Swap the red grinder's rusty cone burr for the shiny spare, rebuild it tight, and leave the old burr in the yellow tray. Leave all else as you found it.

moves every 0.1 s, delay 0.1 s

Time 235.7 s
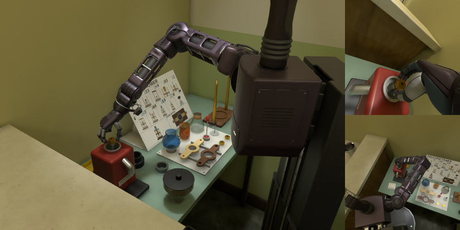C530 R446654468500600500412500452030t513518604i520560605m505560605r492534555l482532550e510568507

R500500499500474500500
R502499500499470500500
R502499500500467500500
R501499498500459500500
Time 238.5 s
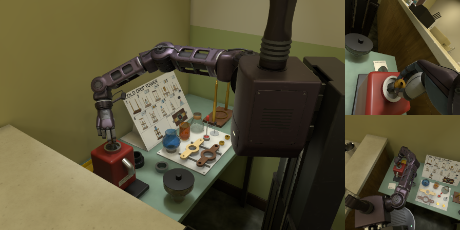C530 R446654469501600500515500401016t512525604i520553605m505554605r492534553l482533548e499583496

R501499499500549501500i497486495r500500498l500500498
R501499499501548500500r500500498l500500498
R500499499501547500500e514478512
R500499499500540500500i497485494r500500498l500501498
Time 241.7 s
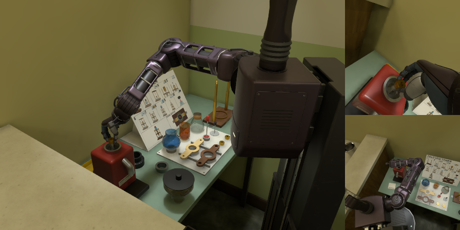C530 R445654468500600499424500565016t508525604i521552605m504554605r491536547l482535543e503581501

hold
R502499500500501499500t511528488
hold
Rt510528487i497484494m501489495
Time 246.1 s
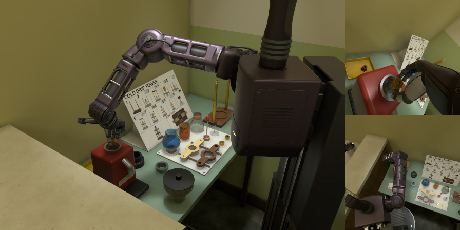C530 R447654469500600500514500599035t514514604i520562605m505562605r491534554l482533550e487567474

R497500499500485500500t499501500
R497499499500480500500
R499499499500469500500
R500499499500457500500e514496530
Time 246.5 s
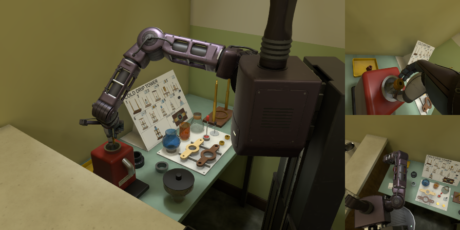C530 R446654469501600500495500600032t513517604i520562605m505562605r491534555l482533550e488566475

R502500499500449500500e522508547
R501500499499447500500e529520556
R501499499499451501500e532521552
R500499499500457501500e531521543
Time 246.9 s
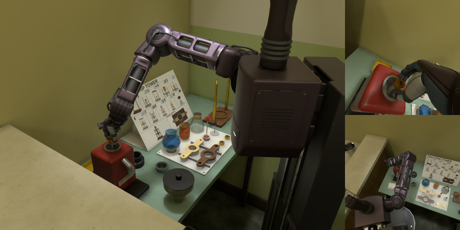C530 R446654469501600500436501577032t513517604i520561605m505562605r491534555l482533550e495568490

R501499499500467501500e526518532
R501500499500477500500e519513521
R500499499500488501500
hold
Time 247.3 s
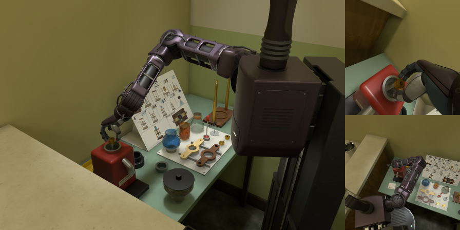C530 R446654469500600500408500538032t513517604i520561605m505562605r491534555l482533550e505574503

hold
hold
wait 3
R501500500
hold
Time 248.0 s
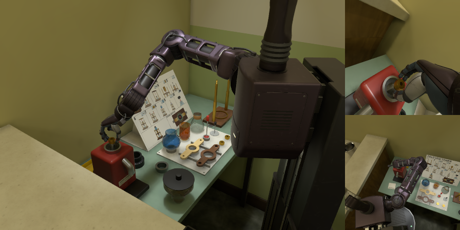C530 R445654469499600500406499535032t513517604i520561605m505562605r491534555l482533550e506575504

hold
hold
Rt500505500i500495500m500495500
R501499499500501500500e501504501
Ri500495500m500495500e502507502
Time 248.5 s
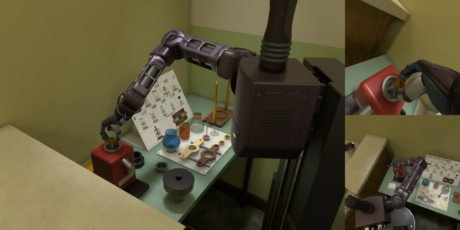C530 R446654469499600500406499535027t513519604i520559605m505559605r491534555l482533550e506575504

R501499499500502499500t500504500i500495500m500495500
Rt500504500i500495500m500495500
R500499499500502500500t500504500i500499500m500495500
Rt500504499i499496499m500498499
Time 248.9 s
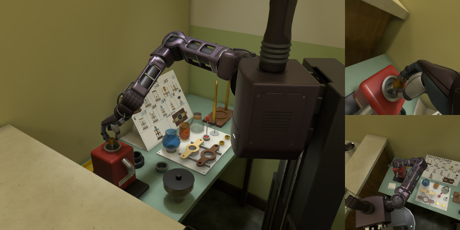C530 R446654469500600500407500537020t513522605i520555606m505554606r491534555l482533550e507577505

R501499499500502501500t501514496i499492497m500495497r500500499l500500498
R501499499500507500500t502519494i498490497m500493496r500500497l501500498
R501499499500513500500t502518494
R501499499500517500500t502518494i498490497m500492497r500500498l501501498
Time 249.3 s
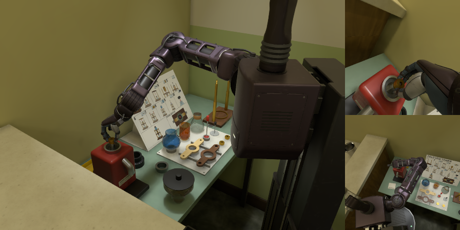C530 R446654469500600500410500543017t512524604i520554605m505553605r491534553l482533548e506577504

R501499499500518500500r500500498
R501499499500518500500t504520493i498488496m499490496r500500498l500500498e489500488
R501499499501517500500t506522492i498488496m499489495r500500498l500500498
R501499500501511500500t508524491i498487496m499487495r500500498
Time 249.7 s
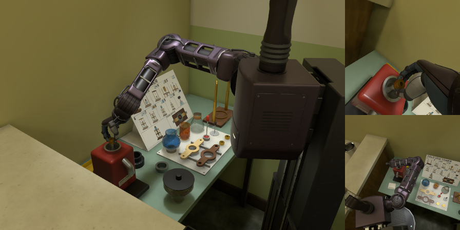C530 R445654469500600500423500563017t509524604i520553605m505554605r491534551l482533546e503578501

Rt509524491r500501498l500501498
Rm499488495r500501498
Rt509525490i497487495l500501498
hold
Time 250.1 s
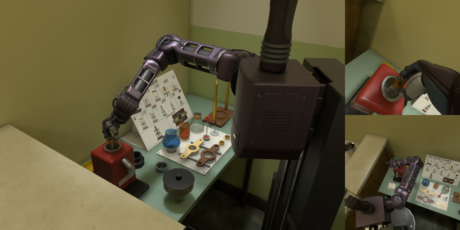C530 R446654469500600500427500568015t510524604i521553605m504551605r492535548l482534543e501578499

Rt504513496i498493498m500496498
R500499498500499500500t500499500i501500500m501500500r500500501l500500501
Rt500498500i501502500m500502500
R500499498500499500500t500496500i500504500m500504500
R501499498500495500500t501493500i500508500m500509500r500500502l501499502
R501500499500489500500t503494500i499507500m501510500l501499502
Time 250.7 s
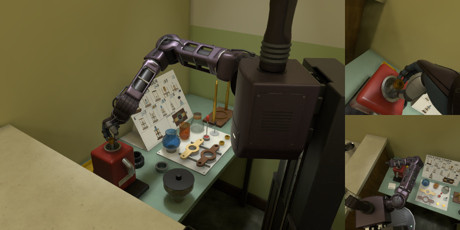C530 R446654469500600500426500568021t509521604i521556606m505554605r492535549l481535544e501578499

R502500501500484500500t502497500i499504499m501506500l500500502
R501499501500482500500t502500500m500501500r500500502l500500501
R501499499500481500500l500500501
R501499498500482500500i500499500l500500501
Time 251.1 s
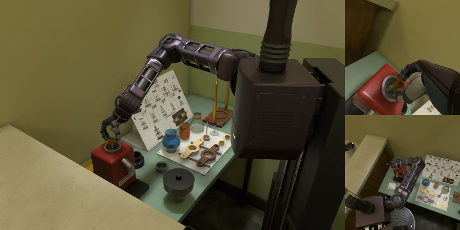C530 R446654469500600500415500553033t512516604i520562605m505562605r492535551l482534546e504577502

R501499499500486500500r500500502l500500501e511505511
R501499499500492500500l500500501
Rr500500502l500500501
R500500499l500500501
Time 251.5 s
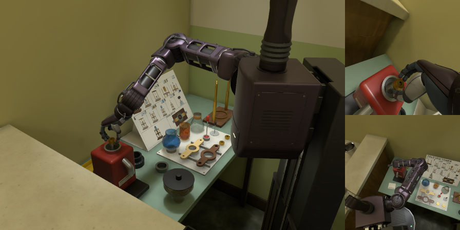C530 R446654469500600500406500535032t512517604i520561605m505561605r492535553l482534547e508579506

Rr500500501l500500501
hold
Rr500499501l501500501
Rt500493500i500507500m500507500l501499501
R501499499500499501500t500482500i500519500m500519500
Rt500481500i500519500m500519500
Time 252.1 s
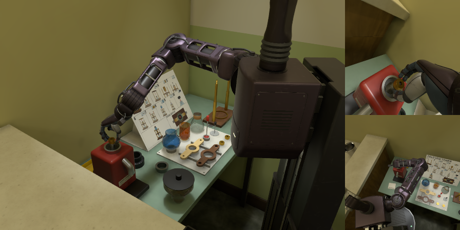C530 R446654469500600500406500535035t512516604i520563605m505563605r492534555l482533549e508579506

R501500499500500500500t500487500
R502499499
R506495502
R512493507500500501500
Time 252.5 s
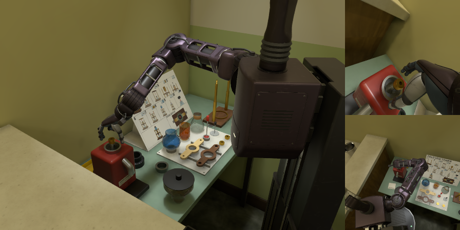C530 R446654469500600500406500534072t512497604i520581605m505582605r492534555l482533550e508579506

R522499514502500506500
R532508519505499512500
R537515520508498522500
R537519519510497531500
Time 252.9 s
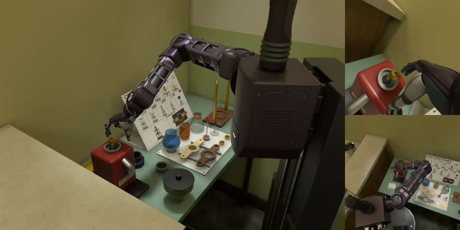C530 R453654474492600503406492534072t512497604i520582605m505582605r492534555l482533550e516581512

R538522519511497535500e543545516
R541525521510497532500e546545512
R545528526506496521500e550532511
R546531529502494508500e546514510
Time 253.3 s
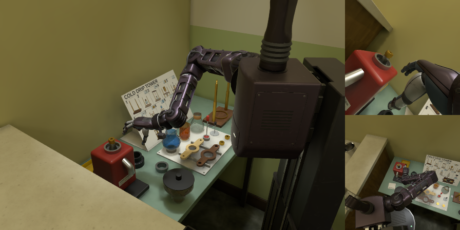C530 R467662483452586516418450526072t512497605i520582605m505582605r492534555l482533550e533596519

R544536529499494496500
R537539526497495486500
R526538520495496475500
R517536515494497467500
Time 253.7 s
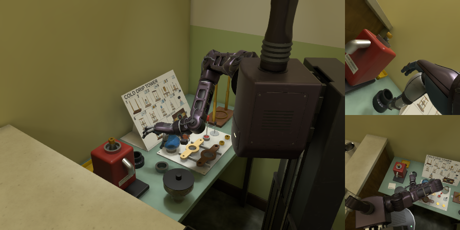C530 R484675494451587512416450520072t512497605i520582605m505582605r492534555l482533550e547599522

R510536510493498465500
R506537506493498470500
R503534502495498481500
R502528500498499491500
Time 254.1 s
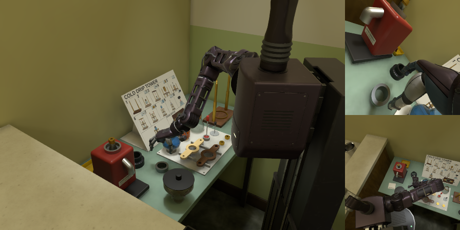C530 R491691499492600502402492520072t512497605i520582605m505582605r492534555l482533550e547596522

R502517499
R501507499501500500500
R500500500
hold
